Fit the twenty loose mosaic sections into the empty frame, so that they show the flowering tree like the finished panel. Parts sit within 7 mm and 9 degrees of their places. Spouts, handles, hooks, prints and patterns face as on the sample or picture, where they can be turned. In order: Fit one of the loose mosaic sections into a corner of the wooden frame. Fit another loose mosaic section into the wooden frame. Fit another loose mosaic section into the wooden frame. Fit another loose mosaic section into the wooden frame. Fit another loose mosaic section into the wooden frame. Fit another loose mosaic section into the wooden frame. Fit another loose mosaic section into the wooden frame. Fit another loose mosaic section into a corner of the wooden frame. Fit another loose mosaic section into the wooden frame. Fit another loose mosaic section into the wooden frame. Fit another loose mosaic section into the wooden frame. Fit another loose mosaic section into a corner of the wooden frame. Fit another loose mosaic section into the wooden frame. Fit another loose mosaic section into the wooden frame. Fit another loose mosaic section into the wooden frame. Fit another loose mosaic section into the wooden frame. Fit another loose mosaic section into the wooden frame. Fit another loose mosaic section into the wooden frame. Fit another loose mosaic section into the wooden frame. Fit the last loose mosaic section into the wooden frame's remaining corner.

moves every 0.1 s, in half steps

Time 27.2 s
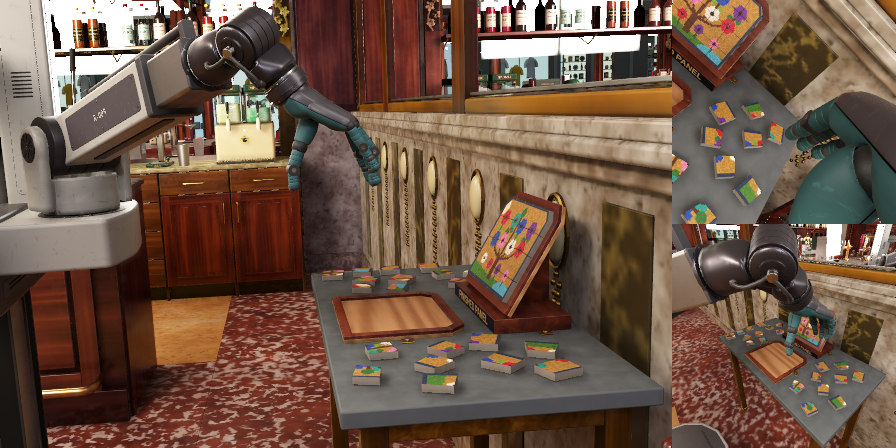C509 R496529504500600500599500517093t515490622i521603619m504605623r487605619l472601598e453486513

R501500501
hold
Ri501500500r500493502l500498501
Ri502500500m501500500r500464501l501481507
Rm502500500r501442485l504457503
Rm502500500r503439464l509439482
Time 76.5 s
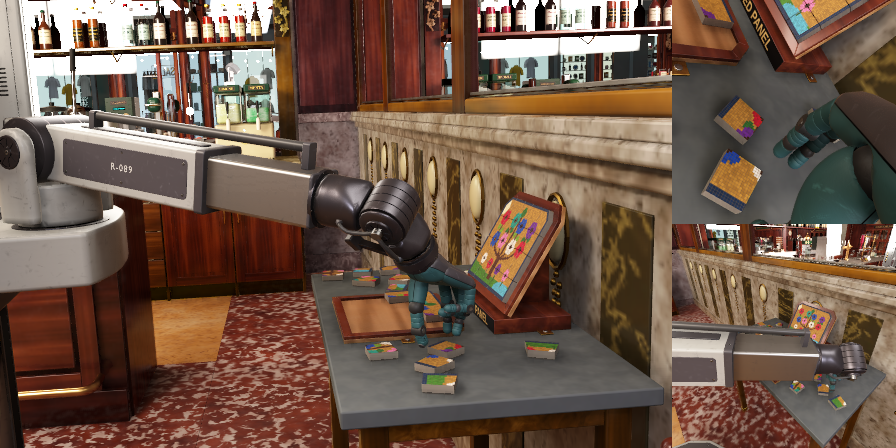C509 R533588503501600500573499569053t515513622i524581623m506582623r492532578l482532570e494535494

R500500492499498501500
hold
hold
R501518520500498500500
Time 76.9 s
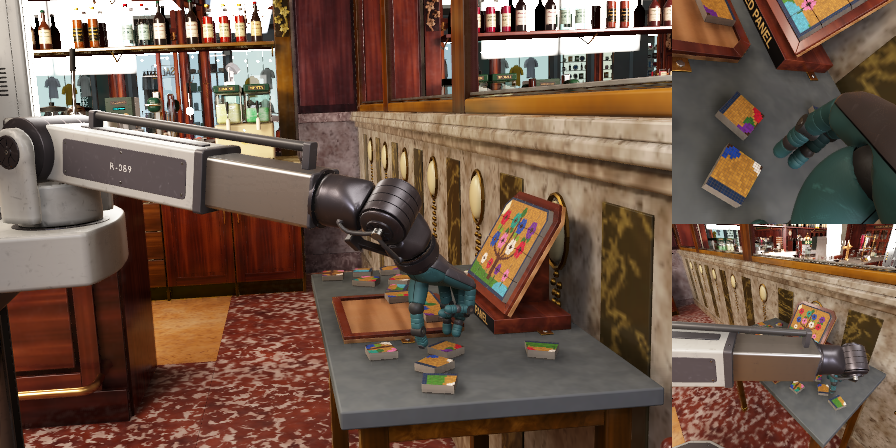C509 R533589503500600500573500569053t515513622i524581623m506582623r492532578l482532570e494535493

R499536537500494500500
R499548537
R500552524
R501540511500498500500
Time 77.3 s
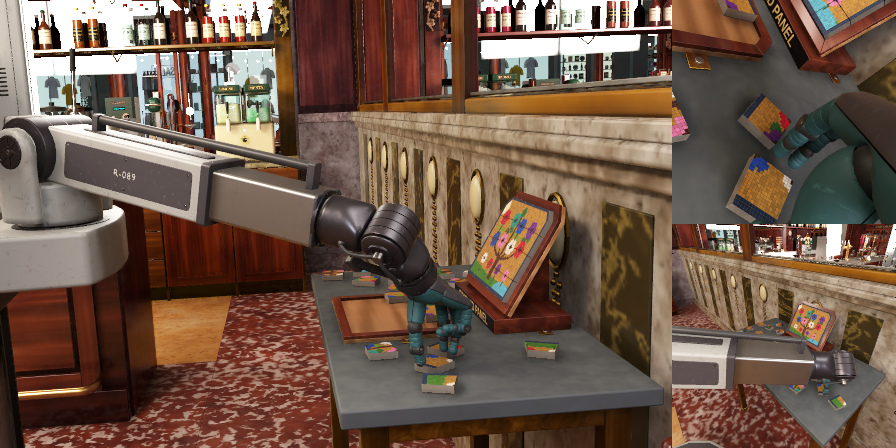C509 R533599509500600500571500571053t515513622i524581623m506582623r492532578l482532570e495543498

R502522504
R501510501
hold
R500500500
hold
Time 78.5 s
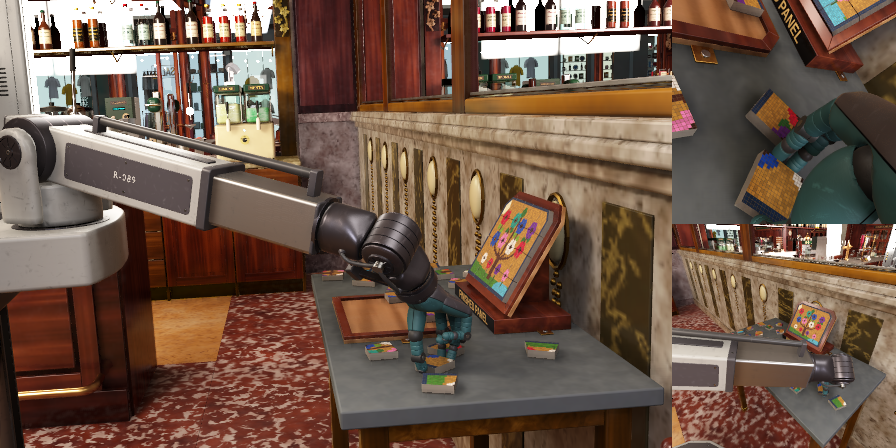C509 R533601510500600500570500571044t515517622i524576623m506576623r492532578l482532570e495546499

Rt500498500i500499500m500499500
Rt501508499i500498500m500498499r500499498l501500499
Rt501517497i499495499m500496498r500499496l501499496
Rt501518496i499492499m500491497l502499496
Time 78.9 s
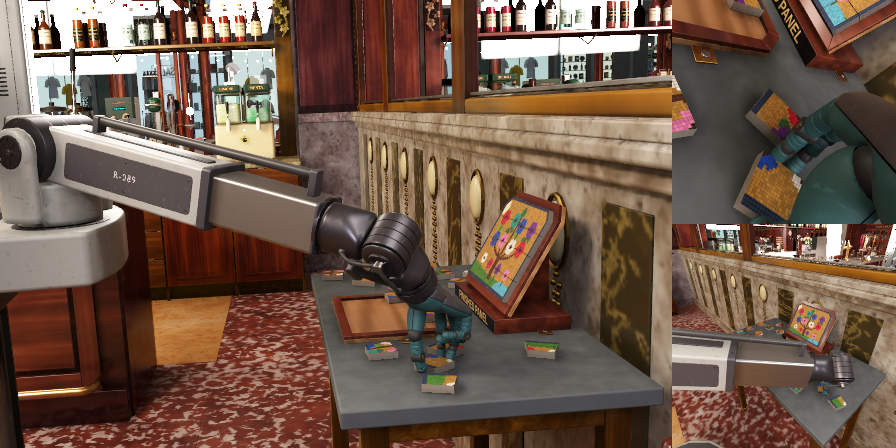C509 R533601510500600500570500571042t515518622i524575623m506575623r492531576l482532568e495546499

Rr500499496l502499496
R500498500t501517496i499488498m499488497r500499496l502500496
R501482501500502500500r500499496l501499496
R500464508500506500500r500499496l501499496
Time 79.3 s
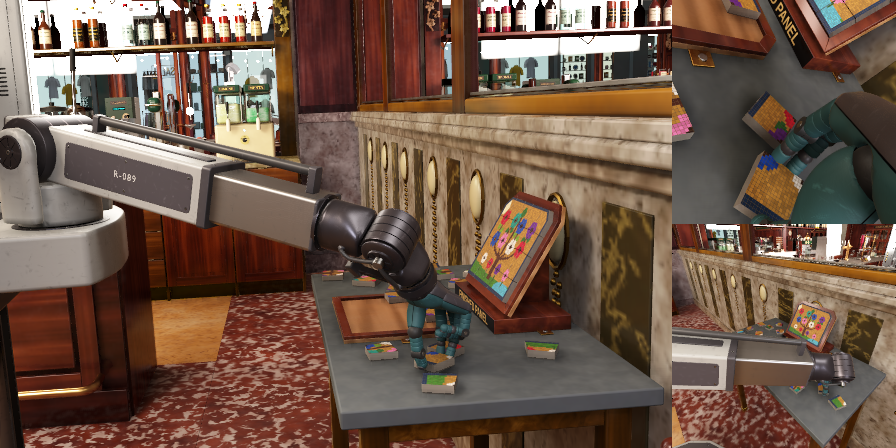C509 R533598510500600500571500570041t515517622i523573623m506573623r492530572l484531563e495545499

R493460534500524500500t501518496i499490499r500499496l500499496
R489466563501544501500t501519496m500491498r500499496
R484480583501558501500r500499496l500500498
R483492593500566500500r500499496l500501498
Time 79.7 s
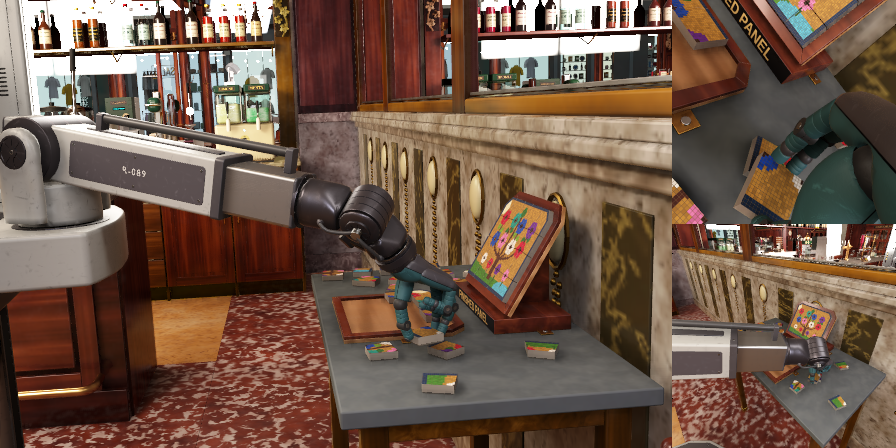C509 R530593524499600501591500543041t515517622i523573623m506573623r492528568l483530559e486538514

R482500597500568500500
R482502597501568501500m500490497r500500497l500501499
R482500597501570501500
R484498599501570501500
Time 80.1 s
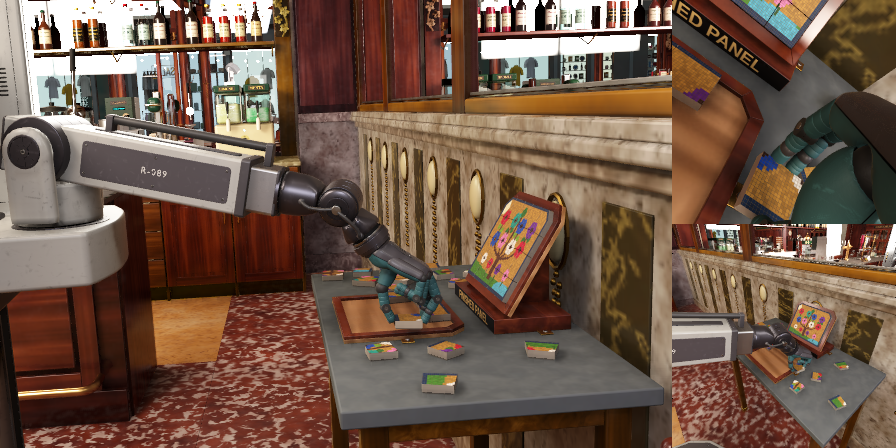C509 R526593544499600501600501493041t515517622i523573623m506573623r492528565l483531557e475538542

R484500599501568501500r500501498l501500500
R484500596501568501500
R485500594501570501500
R485500594500570500500
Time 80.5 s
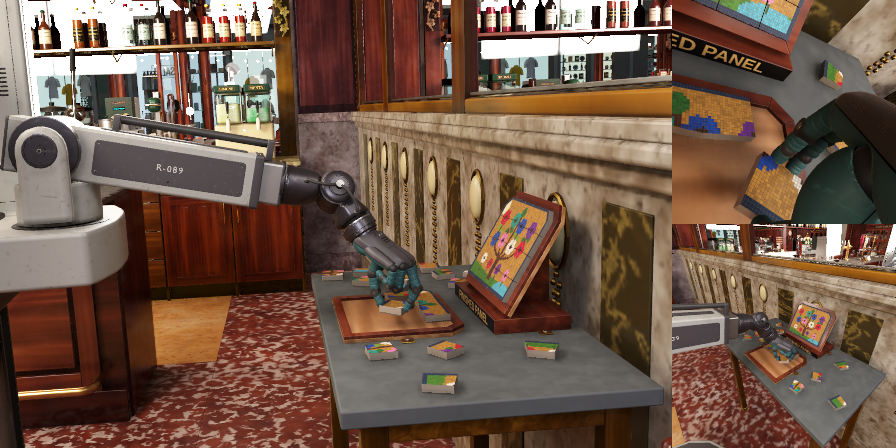C509 R522593565500600502584502445041t515517622i523573623m506573623r492529565l483531557e473537569

R485500594501570501500
R485500594501570501500
R485502594502570504500
R485504594502568504500
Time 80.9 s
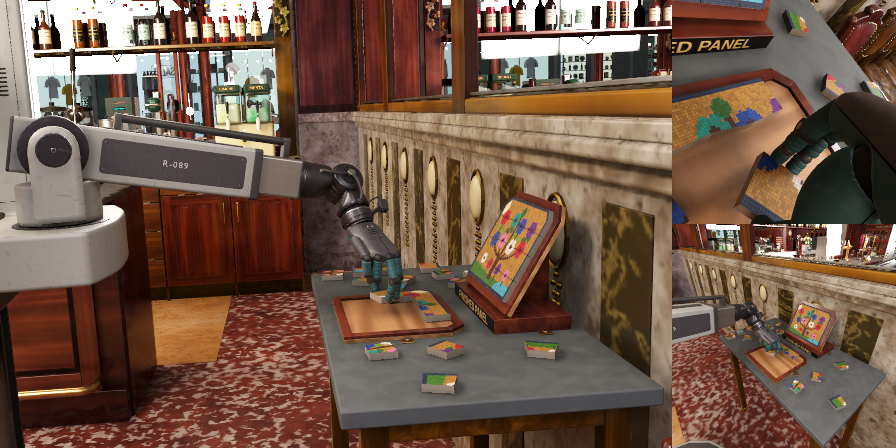C509 R518593586501600503546502411041t515517622i523573623m506573623r492529564l483531557e478538596

R486506584502564504500
R488506573502556504500
R491504554503542506500
R496502537503528506500
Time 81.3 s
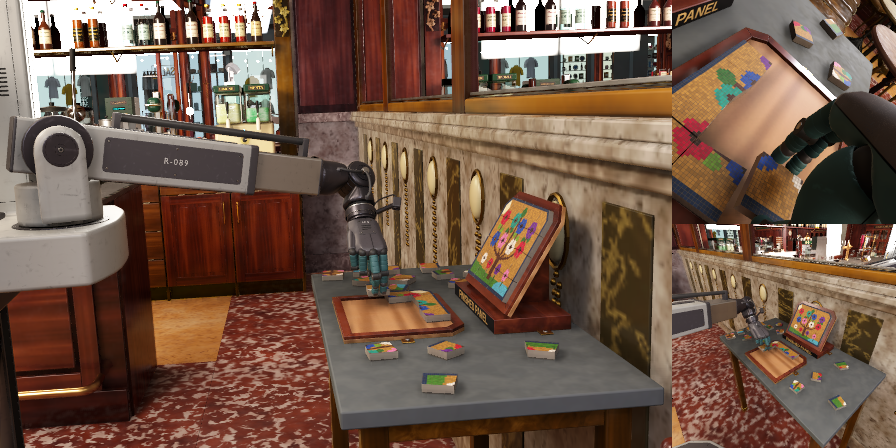C509 R516594599501600503514502401041t515517622i523573623m506573623r492529564l483531557e486539614

R498502517503514503500
R500502506501506501500
R501500499
hold
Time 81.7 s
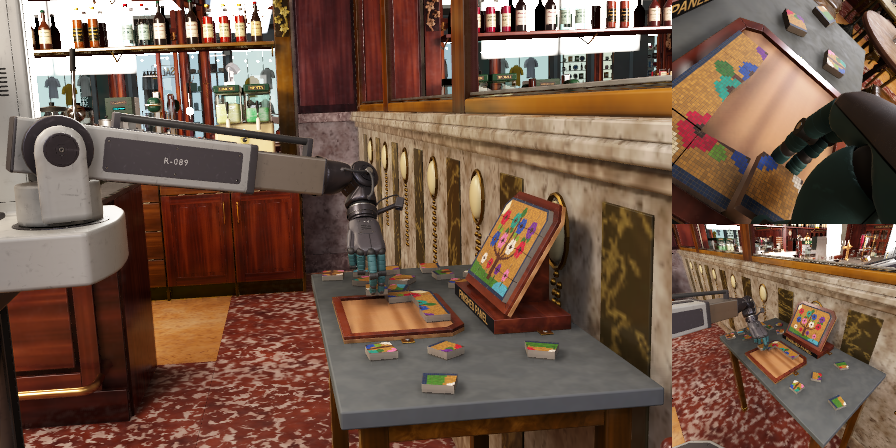C509 R515594602500600503507503400041t515517622i523573623m506573623r492529564l483531557e488539617

hold
hold
R501500496
hold
hold
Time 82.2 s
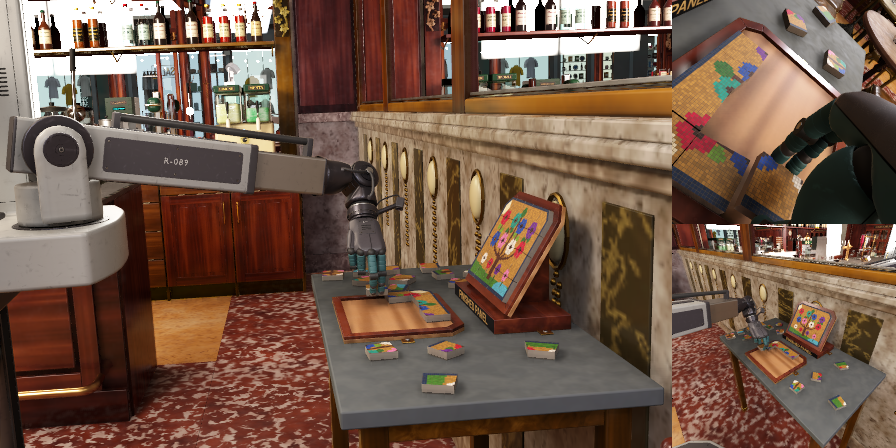C509 R515594602500600503507503400041t515517622i523573623m506573623r492529564l483531557e488539616

hold
R500502494504500498500
R498506493506500497500
R497514494504500498500
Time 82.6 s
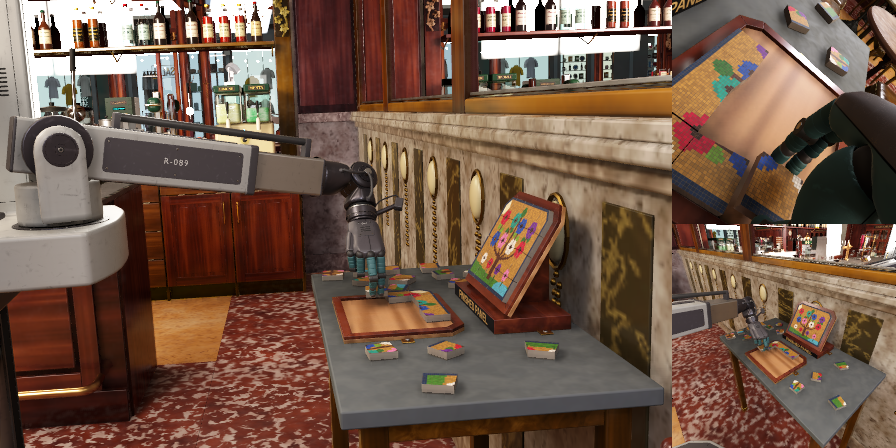C509 R515595601501600506507506400041t515517622i523573623m506573623r492529564l483531557e487539615

R500518497
R501518499
R503514503
R504508504
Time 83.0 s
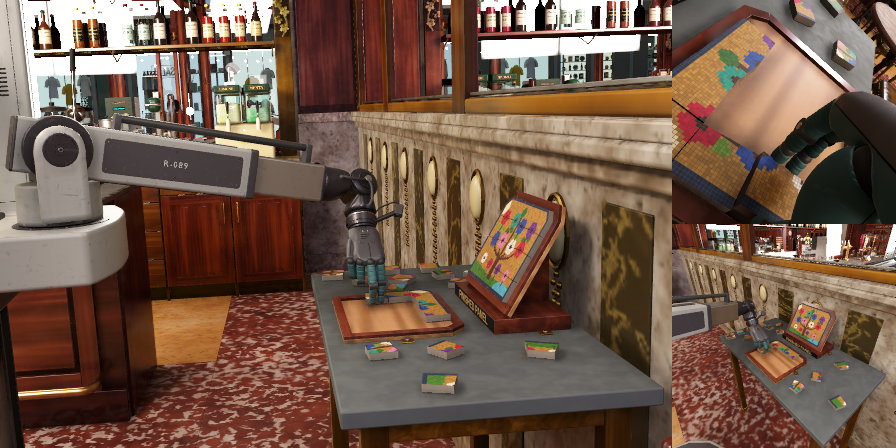C509 R515599601501600506507506400041t515517622i523573623m506573623r492529564l483531557e487542615

R506502503
R504500501
hold
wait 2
R500502500t500510499i500495500m500495499
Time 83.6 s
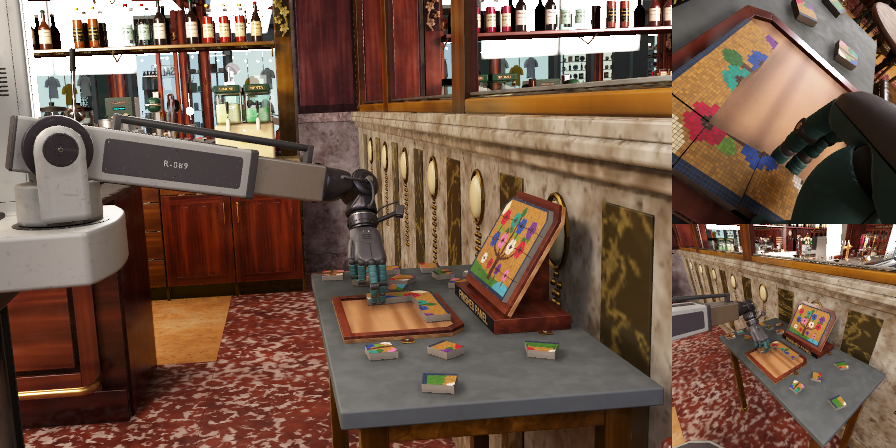C509 R516599602501600506507506400041t515517622i523573623m506573623r492529564l483531557e488542615

Rt501500500i500501500m500501500r500500499
Rt500499500r500500499
Rm500501500r499500500
Rt500499500i500501500m500501500r499500500
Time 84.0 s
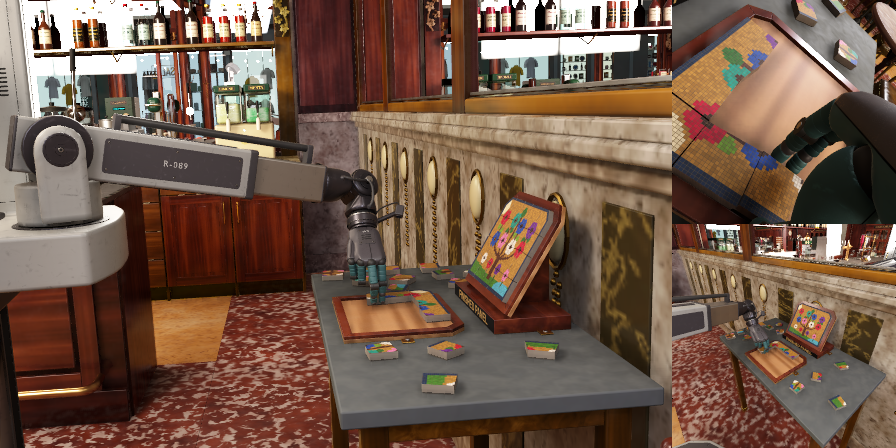C509 R515599602501600506507506400045t515515622i523575623m507575623r493529564l483531557e487543616

R501498499m500501500r500500499
R501482499t500495500i500505500m500505500r500500501l500500501
R501464501500504500500t500493500i500510500m500509500r500500503l500500502
R499452510499520501500t500491500i500512500m500512500r500499506l499500508
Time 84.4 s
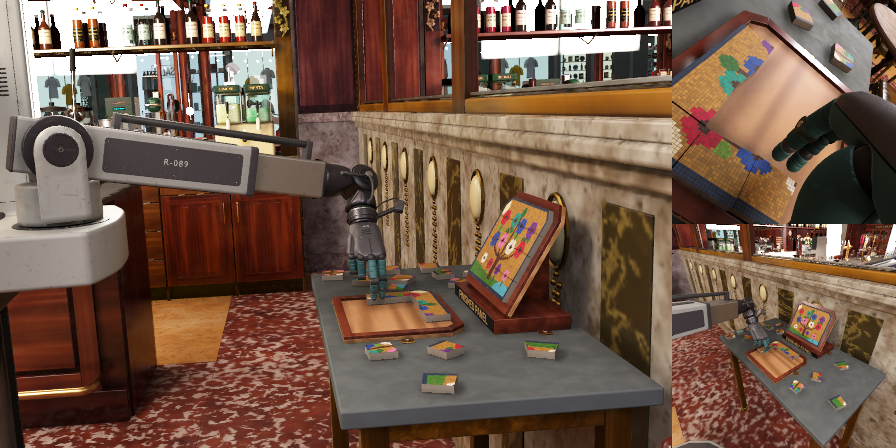C509 R515596602501600506507506400051t515512622i523578623m507578623r492529565l483531557e488539616

R495454517496538504500i500510500m500510500r499502509l500499508
R497470521493546505500t500498500r499502507l499501509
R497488521493546502500r499502505l500501505
R497498519496538502500r500501503l500502505
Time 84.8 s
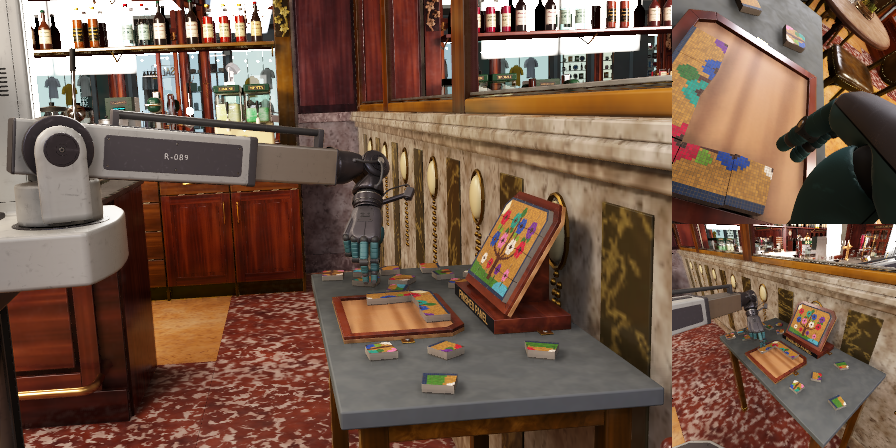C509 R514588606501600502476502403069t515505622i524589623m507589623r491530575l482531567e495535622

R496500513497528503500r500501502l500501502
R500500506499514501500l500501502
Rr500500501l500500502
hold
hold
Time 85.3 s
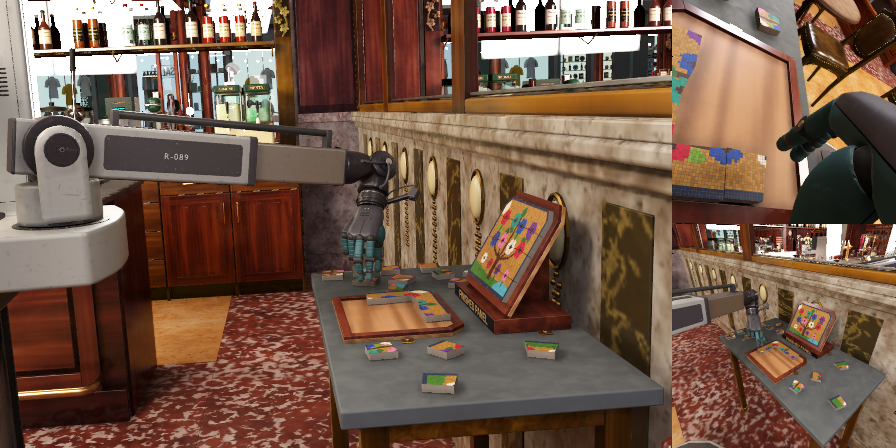C509 R514588608501600500464501407069t515506622i524589623m507589623r491531578l482532570e498535624

B500503500
B501513500
B502528500
B503541499
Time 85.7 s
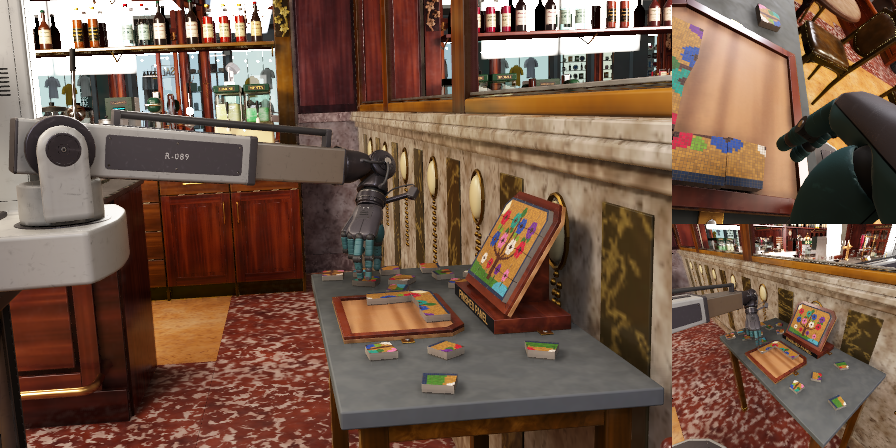C509 R513588613500600501464501407069t515506622i524589623m507589623r491531579l482532570e498535630

R500502506 B504550499
B505556499
B505558499
B504554499
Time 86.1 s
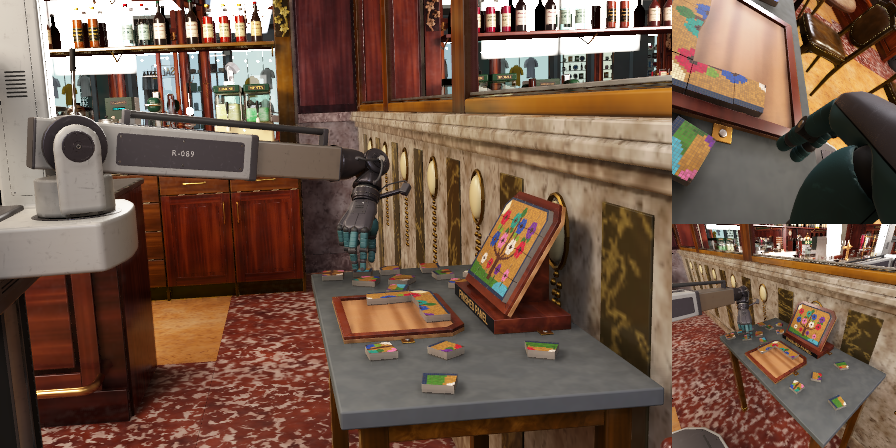C509 R511588633501600501464501407069t515506622i524589623m507589623r491531579l482532570e496535652

B504547500
B503537500
B502524499
hold
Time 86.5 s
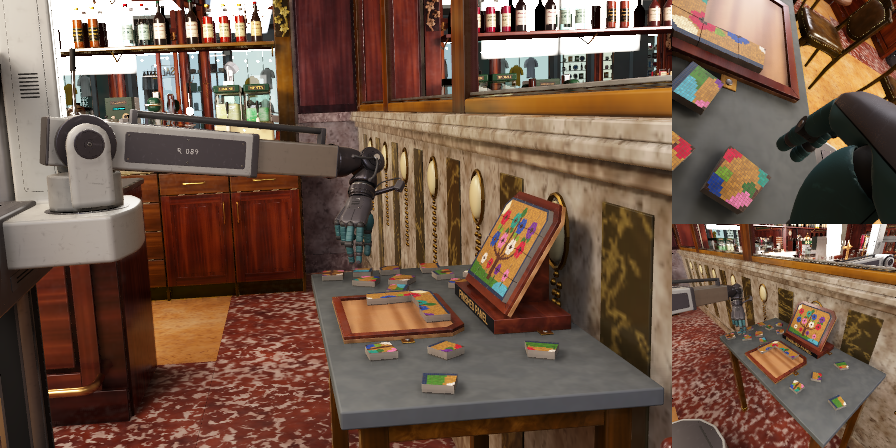C509 R510589653501600500463500407069t515506622i524589623m507589623r491531579l482532570e494535668

hold
R503502494t500501500i500501500 B500500500
R509518487t500504500i500498500m500496500
R516534477t500505500i500496500m500495500
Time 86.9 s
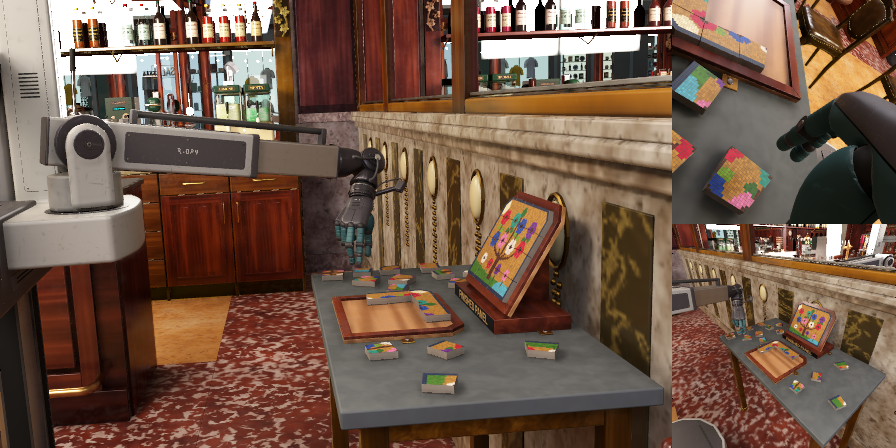C509 R510590652501600500463501407068t515507622i524589623m507589623r491531579l482532570e495537668

R517546472i500495500m500495500
R513552477t500503500i500495500m500495500
R507540490i500494500m500495500
R503524497t500502500i500494500m500495500
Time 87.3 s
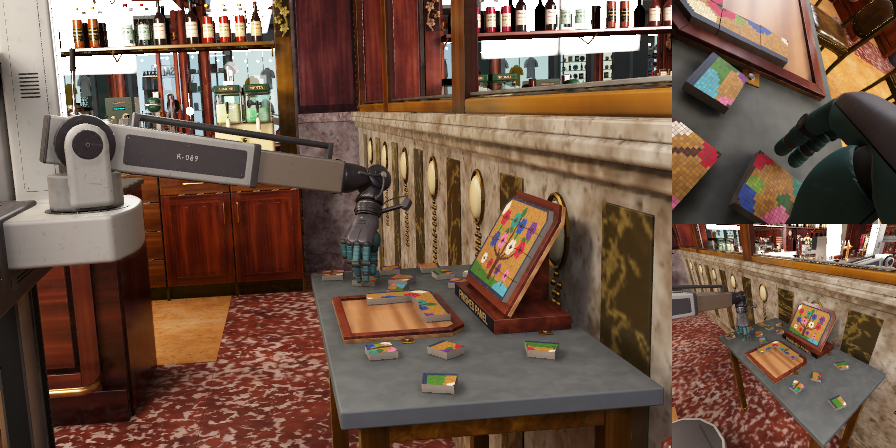C509 R513599648500600500463500407057t515511622i523584623m507583623r491531579l482532570e497545664

R501510499t500502500i500494500m500495500
Rt500503500i500495500m500494500
Rt500503500i500495500m500494500
Rt500504500i500495500m500494500
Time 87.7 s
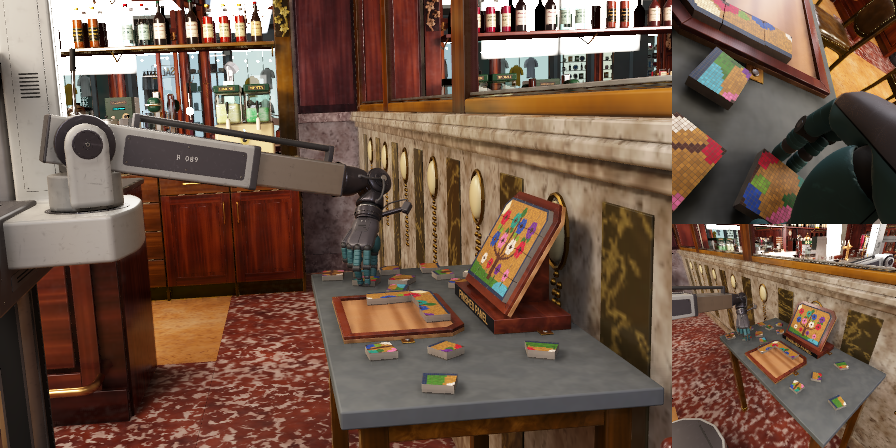C509 R513601647501600500463501407047t515514622i523576623m507576623r491531579l482532570e498546664

Rt500504500i500495500m500494500
Rt500502499i500499500m500498499
Rt500510498i500497499m500495498r500499497l501500498
Rt501518496i499494499m499492497r500499496l501499496
Rt501519496i499492499m499491497r500499496l502499496
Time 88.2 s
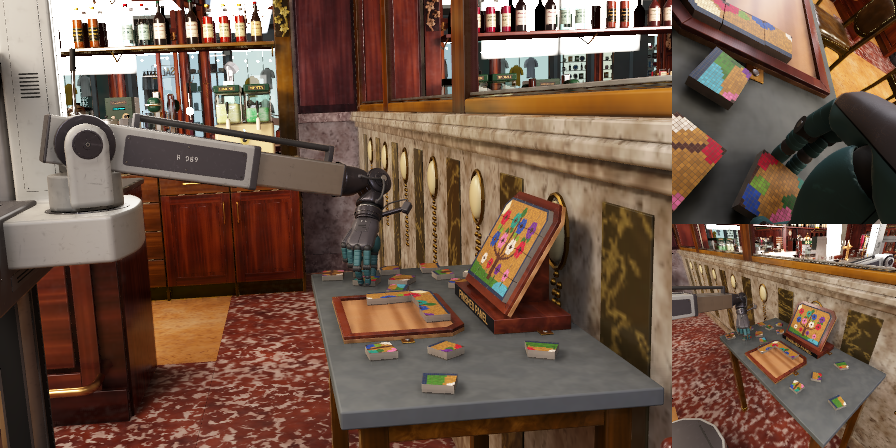C509 R513601647501600500463501407043t516516622i523574623m506573623r492530576l482531567e497546664

Rt501519496i499490499m499489497r500499496l502499496
R501496499m500489497r500499496l502500496
R503480497r500499496l501499496
R504462493500494500500r500499496l501499496
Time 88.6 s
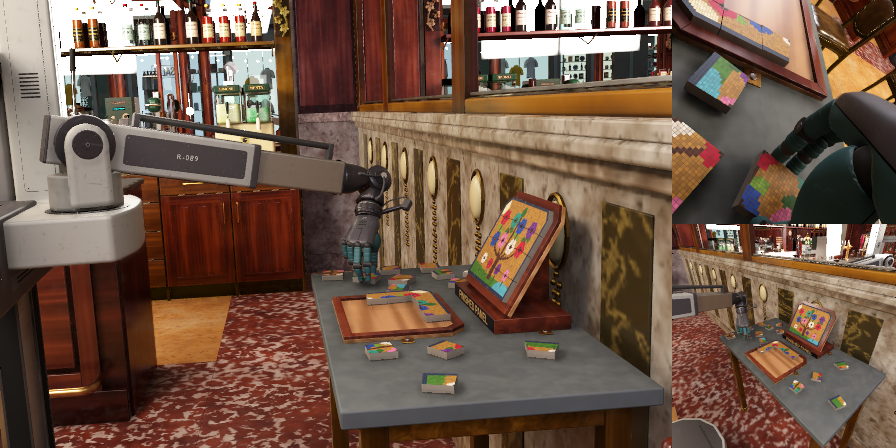C509 R513598647500600500464501407042t515516622i523574623m506573623r492529572l484530562e498545664

R514460475500474497500r500499496l500500497
R525468458501454496500
R533478446500438494500r500499496l500500498
R534488439498430493500
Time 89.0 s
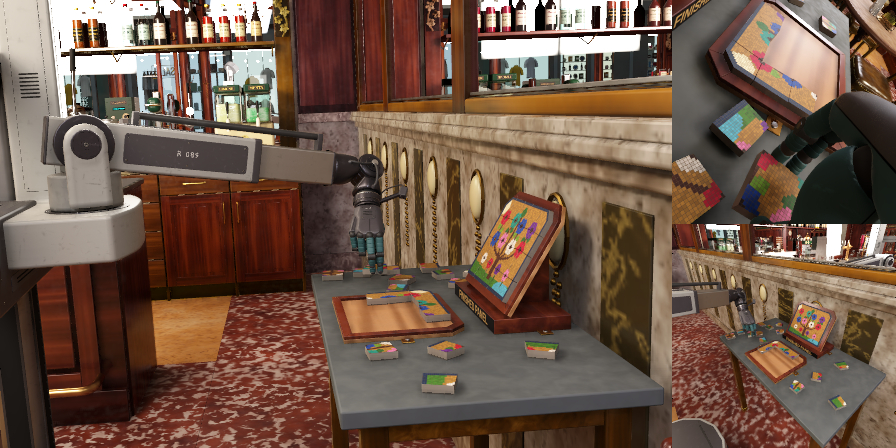C509 R519592638503600501499501400042t515516622i523573623m506573623r492528568l484530559e492538658

R532496435497428492500r500500496l500501498
R529498435498428490500
R525500436497428489500
R521500435495428490500r500500497
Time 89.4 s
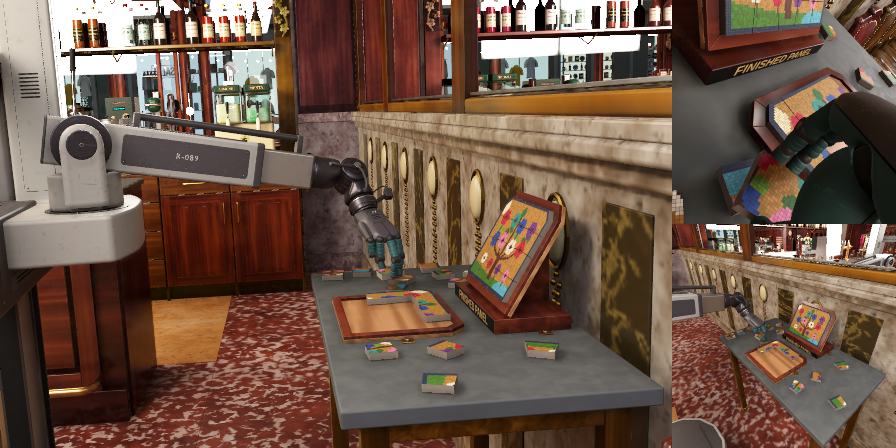C509 R525592625508600502550498413042t515516622i523573623m506573623r492528566l483531557e482538641

R517500434494428489500
R515500433494428489500
R512500433494428489500
R509502433492430490500
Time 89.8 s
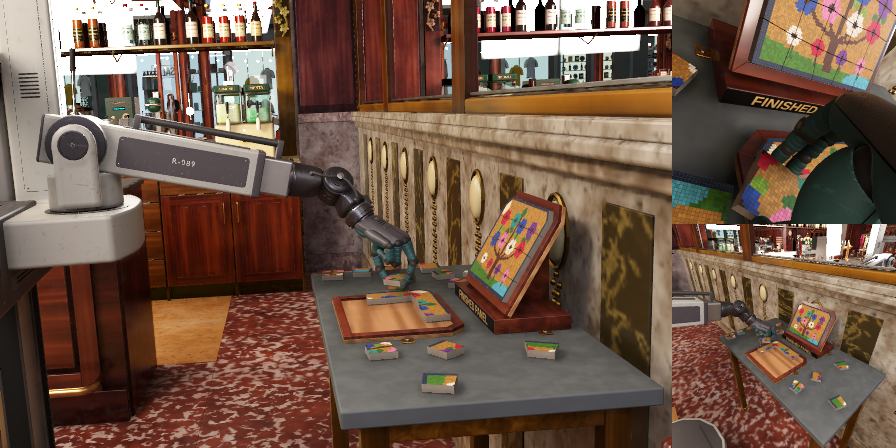C509 R528592611513599503586490451042t515516622i523573623m506573623r492528565l483531557e473540620

R504504436492432490500
R501504439492436490500
R500504441491442489500
R500504443491446489500
